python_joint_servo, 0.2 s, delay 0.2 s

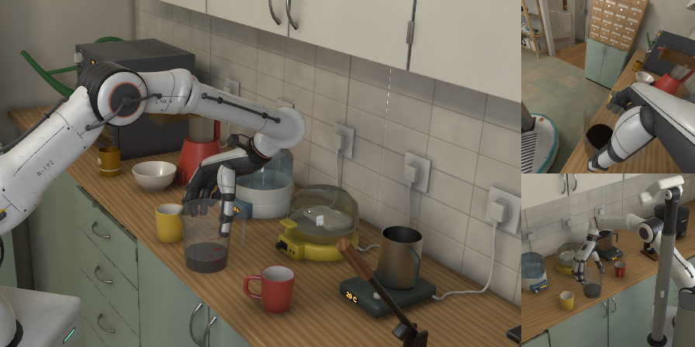R joints -49 46 67 2 107 -127, 330 517 124, -21 -26 -94, -78 63 0, 116, tips 21 -5 178, 30 132 178, 6 132 178, -18 128 173, -39 135 152. Torso joints 580. Camera 732 -897 797, -18 92 -36, 98 20 3
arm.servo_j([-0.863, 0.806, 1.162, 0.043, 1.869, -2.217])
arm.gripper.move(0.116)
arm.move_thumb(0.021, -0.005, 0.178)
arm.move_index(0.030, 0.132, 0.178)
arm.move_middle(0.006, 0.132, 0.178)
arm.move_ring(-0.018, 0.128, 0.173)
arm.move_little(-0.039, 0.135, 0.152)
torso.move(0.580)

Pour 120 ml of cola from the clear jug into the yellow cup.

arm.servo_j([-0.864, 0.806, 1.163, 0.043, 1.867, -2.216])
arm.gripper.move(0.096)
arm.move_thumb(0.021, 0.025, 0.181)
arm.move_index(0.029, 0.111, 0.179)
arm.move_middle(0.006, 0.121, 0.178)
arm.move_ring(-0.018, 0.127, 0.173)
arm.move_little(-0.039, 0.130, 0.154)
